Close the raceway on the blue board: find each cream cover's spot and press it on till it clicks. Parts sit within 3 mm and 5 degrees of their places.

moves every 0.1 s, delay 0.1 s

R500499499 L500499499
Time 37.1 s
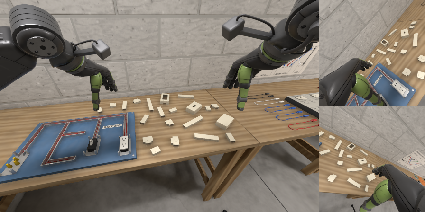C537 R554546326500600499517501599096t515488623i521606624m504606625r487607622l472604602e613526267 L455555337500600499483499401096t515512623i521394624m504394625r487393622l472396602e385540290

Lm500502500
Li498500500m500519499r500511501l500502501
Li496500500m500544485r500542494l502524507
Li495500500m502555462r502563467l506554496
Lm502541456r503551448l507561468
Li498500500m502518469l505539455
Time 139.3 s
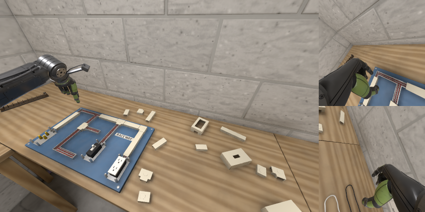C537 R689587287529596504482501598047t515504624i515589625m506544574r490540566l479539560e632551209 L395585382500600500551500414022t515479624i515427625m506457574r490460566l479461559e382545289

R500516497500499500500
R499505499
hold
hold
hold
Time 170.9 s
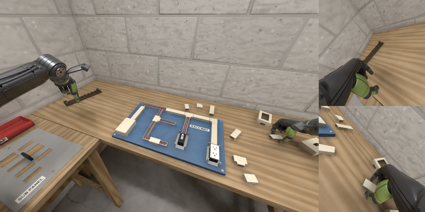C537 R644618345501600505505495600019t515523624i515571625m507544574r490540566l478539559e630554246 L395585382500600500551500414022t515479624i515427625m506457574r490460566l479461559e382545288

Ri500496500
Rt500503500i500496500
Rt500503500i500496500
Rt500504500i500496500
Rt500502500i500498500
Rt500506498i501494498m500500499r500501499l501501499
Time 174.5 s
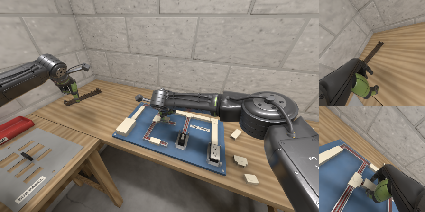C537 R508609371503600506535494593011t515528624i515564625m507545563r490542556l478542551e560545301 L396585382500600500551500414022t515479624i515427625m506457574r490460566l479461559e383545287

hold
hold
R502499498
hold
hold
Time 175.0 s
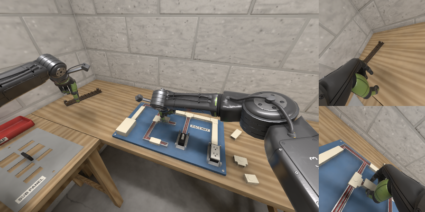C537 R508609370503600506535494593011t515528624i515564625m507545563r490542556l478542551e561545301 L396585382500600500551500414022t515479624i515427625m506457574r490460566l479461559e383545287

hold
R502499500500500501500
R503500500499500502500
R503501499
R502502499
R501503499
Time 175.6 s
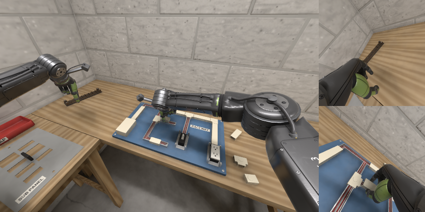C537 R508610371501600505535495593011t515528624i515564625m507545563r490542556l478542551e562546301 L396585382500600500551500414022t515479624i515427625m506457574r490460566l479461559e383545287

R500503499
R500504498
R501504498
R501503499
R501500499
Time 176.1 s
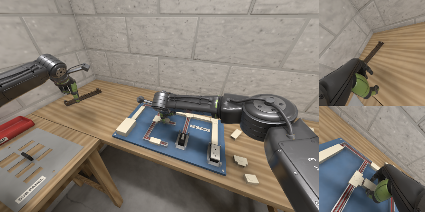C537 R508612370501600505535495593011t515528624i515564625m507545563r490542556l478542551e561547301 L396585382500600500551500414022t515479624i515427625m506457574r490460566l479461559e383545287

hold
hold
R500502499t500515496i502486496r500501500
R500506499500500499500t502526490i505475490m500500501r500501501l501500501e497510501
R500510499t503535485i506466484r500501500e496516502
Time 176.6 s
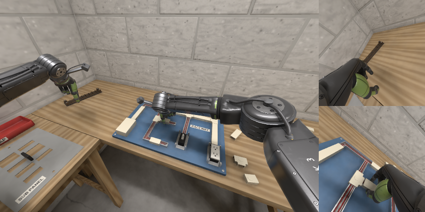C537 R508614371502600505535495593011t515529624i515564625m507545563r490542556l478542551e561548301 L396585382500600500551500414022t515479624i515427625m506457574r490460566l479461559e383545287

R500512499i505466483e497514501
R500514499t502535484m500500499e498516501
R501517499t504535485l500500499
R502517499
hold
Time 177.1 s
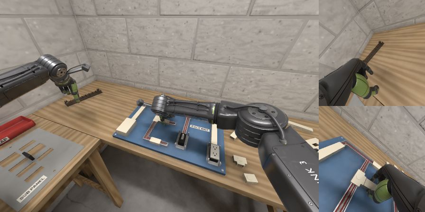C536 R508616372502600506535494593009t514530623i515564625m507545563r490543557l478542551e561554303 L396585383500600500551500414022t515479624i515427625m506457574r490460566l479461559e383545289

hold
R502508499
R502501499t504527490i505474489
R502499499t501509498i501491498
R502499499t500499500i500501500
R502498498t500498500i500503500
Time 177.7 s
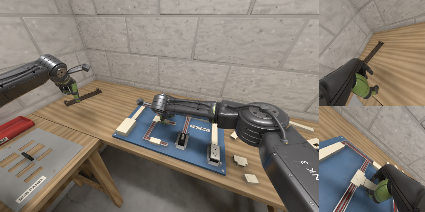C537 R508615371502600504535495593010t514529624i515564625m507545563r490543556l478542551e561553302 L396586382500600500551500414022t515479624i515427625m506457574r490460566l479461559e383545288

R502496498t500501500i500500499
R502487499t500500499i500501500
R503475499t500494499i500506500m500499502r500499502l500499501
R509462498t501492500i500508501m500499506l500499504
R519454498t501494501i500506501r500498506l500499503
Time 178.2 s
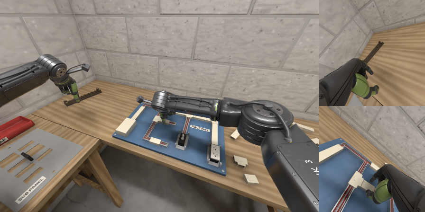C537 R508610371502600505535495593015t514526623i515567625m507545563r490543557l478541551e562550301 L396585382500600500551500414022t515479624i515427625m506457574r490460566l479461559e383545287

R535457499501501500500m499500506r500499504l501499505e528476492
R548467500m499500506e536479489
R558482500500502500500r500500502l500500503
R562494500r500500502l500500502
R563499500500502500500m500500502r500500502
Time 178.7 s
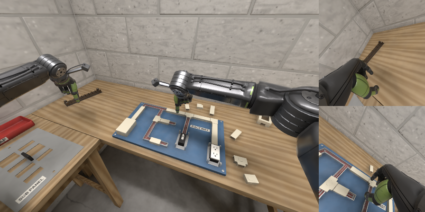C537 R528592371502600506537494593024t515520624i515574626m506544573r490541562l478540557e579540297 L396585382500600500551500414022t515479624i515427625m506457574r490460566l479461559e383545287

R564499500m500500501r500500502l501500501e540502481
R563499500500502500500r500500502l501500501e536501480
R563498500e533502479
R563499500500502500500r500499501l500499501e530504479
R563499500e527505479
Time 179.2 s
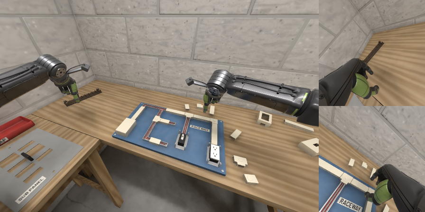C537 R565592371503600505540494591024t515520624i515574626m506543574r490541565l479540559e603542283 L396585382500600500551500414022t515479624i515427625m506457574r490460566l479461559e382545287

R563499500500502500500e524507480
R563499500e520505482
R563499500501502500500
R563499500
R563499500500502500500
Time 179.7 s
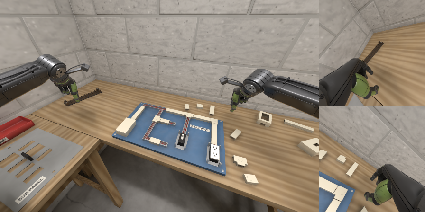C537 R595592372503600505543494590024t515520624i515574626m506543574r490540566l478539560e613544275 L395585382500600500551500414022t515479624i515427625m506457574r490460566l479461559e382545287

R562500500500502500500
R559501500e504504497
R555503500501501499500e502504498
R542505500501501499500e499504503
R528507500e498506503
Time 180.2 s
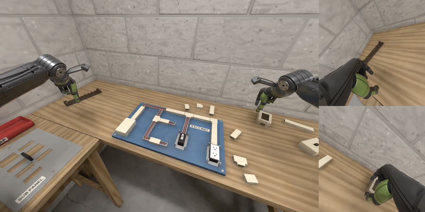C537 R628593372503600505545494589024t515520624i515574626m506543574r490540566l478539560e617547270 L395585382500600500551500414022t515479624i515427625m506457574r490460566l479461559e382545287

R513504500501501500500
hold
hold
hold
hold
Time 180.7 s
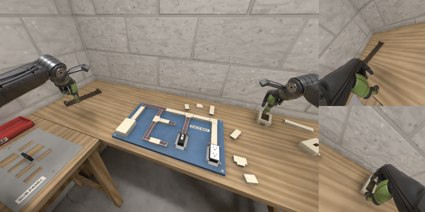C537 R635595372503600506546493588024t515520624i515574626m506543574r490540566l478539560e617549271 L395585382500600500551500414022t515479624i515427625m506457574r490460566l479461559e382545287

hold
R499499499
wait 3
B503498497
B513492487
B526483474
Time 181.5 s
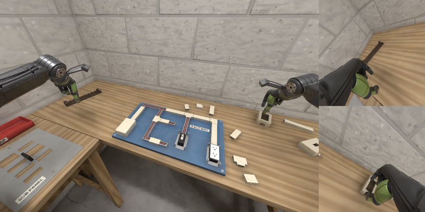C537 R635595372503600506546493588024t515520624i515574626m506543574r490540566l478539560e617549271 L395585382500600500551500414022t515479624i515427625m506457574r490460566l479461559e382545288

B537475463
R506506504499500501500 B543470456
B545469455
B542472458
B533478466
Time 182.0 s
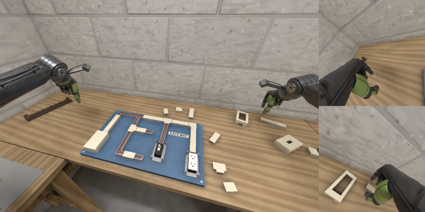C537 R635596372503600505546494588024t515520624i515574626m506543574r490540566l478539560e616549271 L396586382500600500551500414022t515479624i515427625m506457574r490460566l479461559e382545287

B521486478
B508494491
hold
hold
hold
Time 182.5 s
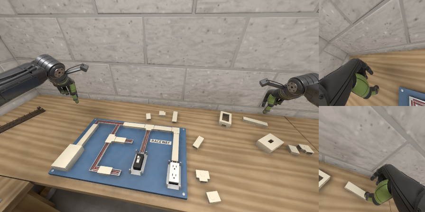C537 R634595371503600506546494589024t515520624i515574626m506543574r490540566l478539560e616549269 L395585381500600500551500414022t515479624i515427625m506457574r490460566l479461559e380545286

hold
hold
hold
hold
hold
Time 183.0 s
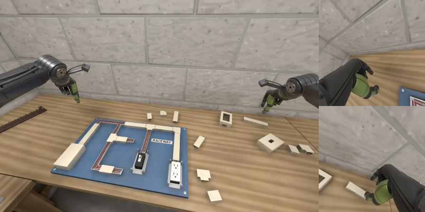C537 R635596372503600505546494589024t515520624i515574626m506543574r490540566l478539560e616549271 L395586382500600500551500414022t515479624i515427625m506457574r490460566l479461559e382545287

hold
R500503500
R500509501499500500500
R501524501
R501536500
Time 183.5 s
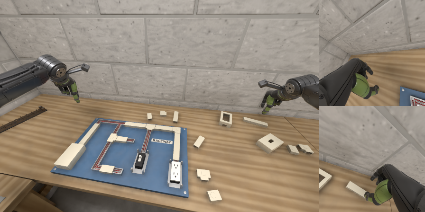C537 R635597373503600505546494589024t515520624i515574626m506543574r490540566l478539560e616550272 L395585382500600500551500414022t515479624i515427625m506457574r490460566l479461559e382545287

R500536498
R500526498
R500513498
R500504499
hold
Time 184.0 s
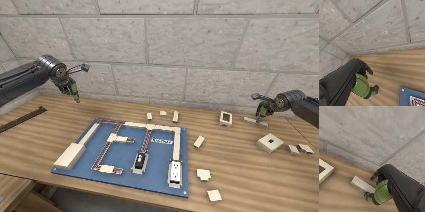C537 R635612373503600505546495589024t515520624i515574626m506543574r490540566l478539560e616557272 L395585382500600500551500414022t515479624i515427625m506457574r490460566l479461559e382545287

hold
R500503499500501500500
R500508500
R500511500
R501511499t500505500i500493500
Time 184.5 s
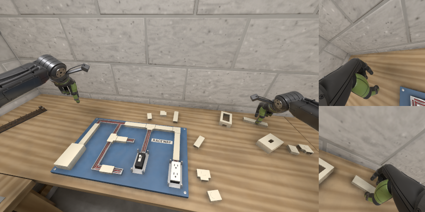C537 R635615373503600504547495588024t515520624i515574626m506543574r490540566l478539560e615558273 L395585382500600500551500414022t515479624i515427625m506457574r490460566l479461559e382545287

R500509499
R500505499t500505500i500493499
Rt500504500i500493499
Rt500504500i500494500
Rt500504500
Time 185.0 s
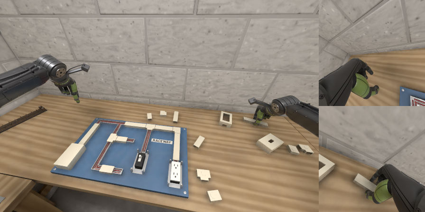C537 R635619373503600505547495588014t515525624i515566625m506543574r490540566l478539560e615560273 L395585382500600500551500414022t515479624i515427625m506457574r490460566l479461559e382545287

Rt500503499i500498499
Rt501507498i501494497m500500498r500501498l501501498
Rt501512497i502489496m500500497r500500497
Rm500500497r500500497l501501497
Rt501512497m500500497r500500497
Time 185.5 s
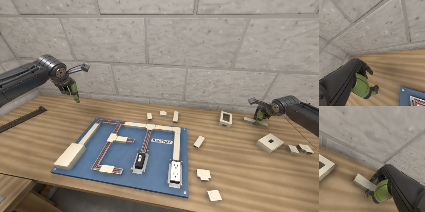C537 R635619373503600505547495588012t515527624i516563625m506544572r490541564l479539558e615560273 L395585382500600500551500414022t515479624i515427625m506457574r490460566l479461559e382545287

R500497499m500500497r500500497l500500498
R500488499m500500497r500500497l500500498
R498477498i501489497m500500497r500500497l500500498e502487498
R489464496501496499500e506481493
R476458493500491499500m500500497r500501497l500501498e508481488
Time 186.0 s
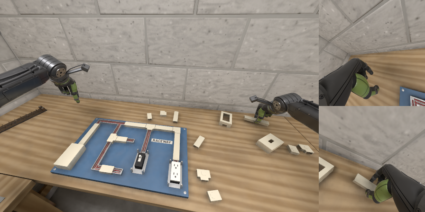C537 R635614373503600505547494588011t515528624i516564625m506544568r490540560l479540555e615557273 L395585382500600500551500414022t515479624i515427625m506457574r490460566l479461559e382545287

R461466489500486500500e509484488
R448480487500481500500m500500497l500501498
R441491486500479500500
R439496486500478500500m500501498r500501499l500501498
R439500485499478501500
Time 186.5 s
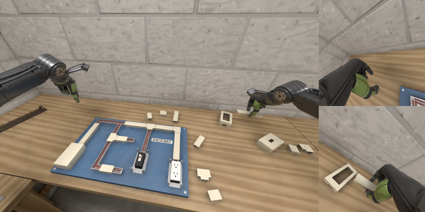C537 R609599368503600506517493598011t515528624i515564625m506544564r490541557l478541552e621550265 L395585382500600500551500414022t515479624i515427625m506457574r490460566l479461559e382545288

R440500485499478501500e499499502
R439500485500477501500r499501499e497498505
R440499485500478500500
R440499485500478500500
R440499485500478501500
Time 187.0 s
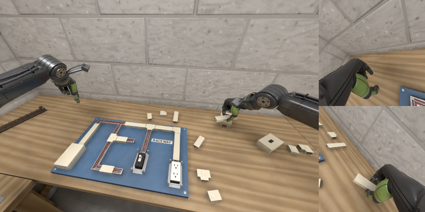C537 R580600361500600506480494598011t515528624i515564625m506545563r490542556l478542550e620550266 L395585382500600500551500414022t515479624i515427625m506457574r490460566l479461559e382545287

R440499485500478501500e489500515
R440499485500478500500e485499519
R441499486500478500500e482499521
R440500485500478501500
R441498486500478501500 L501498499
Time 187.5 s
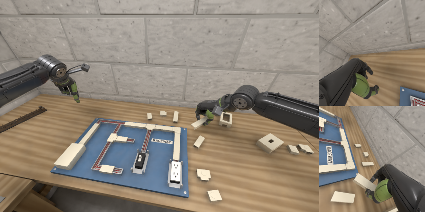C537 R547600354498600506442494581011t515528624i515564625m506545563r489543556l478542550e613550275 L395585382500600500551500414022t515479624i515427625m506457574r490460566l479461559e382545287

R440499485500478500500
R441499485500478500500
R441499486500478501500e465503526
R441499486500478501500
R441499485500479501500
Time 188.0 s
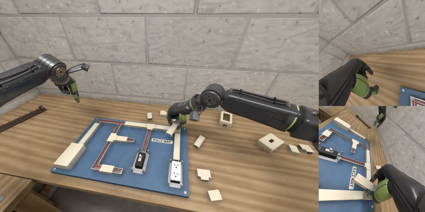C537 R514600347496600504414494551011t515528624i515564625m506545563r489543556l478542550e598552289 L396585382500600500551500414022t515479624i515427625m506457574r490460566l479461559e383545287

R443502485500480500500
R450506487501481500500
R467511491501487501500e470511511
R485515495500494501500e486509504
R496510498
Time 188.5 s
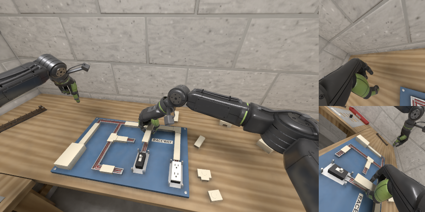C537 R487603341494600502402494519011t515528624i515564625m506545563r489543556l478542550e579557298 L396585382500600500551500414022t515479624i515427625m506457574r490460566l479461559e383545287

hold
R501499499
R501499499
hold
Rt500511498
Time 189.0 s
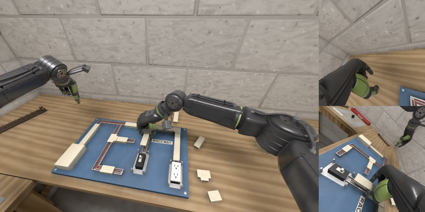C537 R485607340494600502402494517011t515528624i515564625m506545563r489543556l478542550e577559299 L396586382500600500551500414022t515479624i515427625m506457574r490460566l479461559e383545287

R502499499
R503499499
hold
hold
hold
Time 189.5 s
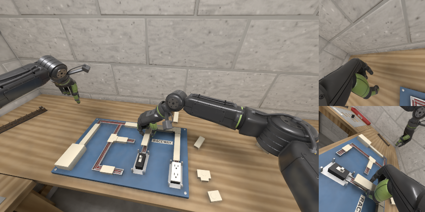C537 R486607340494600502402494518012t515528624i515564625m506545563r489543556l478542550e578560299 L396586382500600500551500414022t515479624i515427625m506457574r490460566l479461559e383545287

R499499498499500498500
R498500497498500497500
R499503498
R500507499499500499500
R501508499
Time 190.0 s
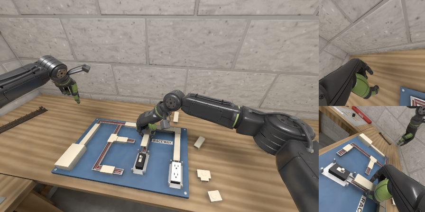C537 R485609340497600500402497518012t515528624i515564625m506545563r489543556l478542550e576560299 L396586382500600500551500414022t515479624i515427625m506457574r490460566l479461559e383545287

R501507498
R501506499
R501505499
R501504499
R501504499
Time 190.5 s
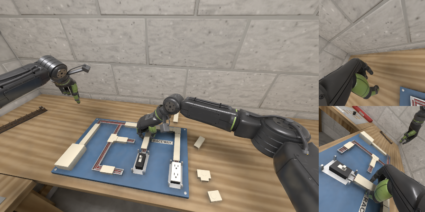C537 R485613340497600500402497518012t515528624i515564625m506545563r489543556l478542550e575562299 L396586382500600500551500414022t515479624i515427625m506457574r490460566l479461559e383545287

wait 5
R500498498
hold
hold
hold
R501503499501500500500t502521493i503481493m500500501r500500501l501500501
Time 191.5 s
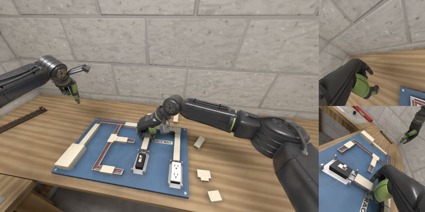C537 R485614340497600500402497518012t515527625i515564625m506545563r489543556l478542550e575562299 L396586382500600500551500414022t515479624i515427625m506457574r490460566l479461559e383545287

R501507500t504532486i506470486
R501511500t504536484i506467484
R501513499t504536484i507465483
R501514498m500500499r500501499
R501517498
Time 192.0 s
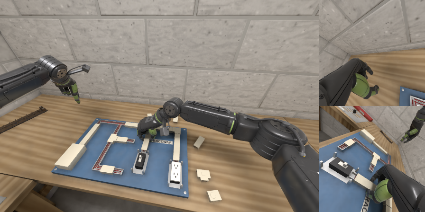C537 R485616341496600501402496518010t515529624i515563625m506545563r490543557l478542551e575565300 L396586382500600500551500414022t515479624i515427625m506457574r490460566l479461559e382546288

R501517499
hold
hold
hold
R501500501500500500500
hold
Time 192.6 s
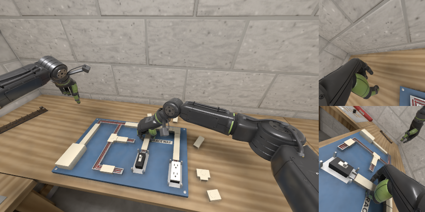C536 R485617341496600501402496518010t515528624i515562624m506545563r490543556l478542551e575565300 L396586383500600500551500414022t515479624i515427625m506457574r490460566l479461559e383546289

hold
hold
hold
Rt502528490i504476490 L500499499
Rt500508498i501493498
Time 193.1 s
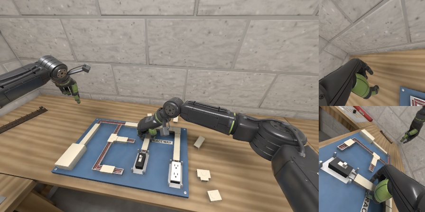C537 R485616341496600501402496518011t515527624i516561625m506545562r490543556l478542551e575565299 L396586382500600500551500414022t515479624i515427625m506457574r490460566l479461559e383545288

Rt500499500i499501500
R500501498t499497500i498503500
R501501499t499495500i499505500m500500501r500500501
Rt499495500i499508500m500499505r500500503l500500503
Rm500498507r500498505l501498505
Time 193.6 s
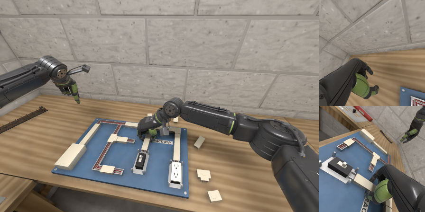C537 R485616341496600501402496518016t516524624i516565625m506545563r490543556l478542551e575565299 L396586382500600500551500414022t515479624i515427625m506457574r490460566l479461559e383545287

Rt498496500m500498507r500496505l500499503
Rm500500506r500498505l501498504
Rm500501505r500499504
R501499499l501498503
R501498499r500500502l500500502
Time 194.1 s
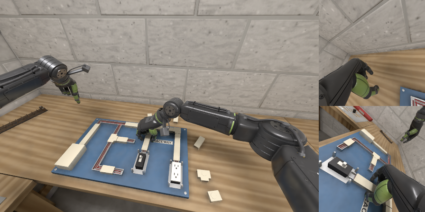C537 R485616341496600501402496518021t515521624i515572625m506543573r490540564l479539558e575565299 L396586382500600500551500414022t515479624i515427625m506457574r490460566l479461559e383545287

R501495500t499497501i499502501
R503487502t500499500i500502500l500500501
R509480507502500500500t501501500i500501500
R522481521505500500500
R535487535508501499500
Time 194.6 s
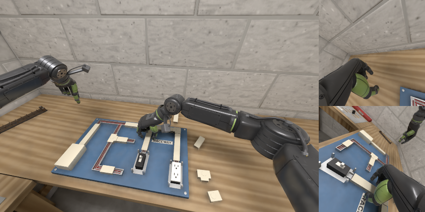C537 R488611344497600503402496518024t515519624i515573625m506544574r490540566l479539560e578562298 L396586382500600500551500414022t515479624i515427625m506457574r490460566l479461559e383545287

R542494543509501499500e510497497
R544498546509500499500
R545499547509500499500
R544499546510501499500
R542502544510501499500
